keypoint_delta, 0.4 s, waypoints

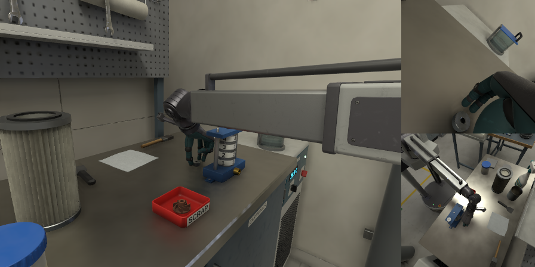R -3 296 746, 0 100 -1, 60 1 80, 40, tips 15 20 122, 24 75 123, 6 76 123, -8 32 78, -18 32 70. Base. Camera 319, 1 26 96, 100 -4 0

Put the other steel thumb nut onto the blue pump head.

R500506501511501516487500483t500510500i500489500m500490500r500499499l500500500 B500500500
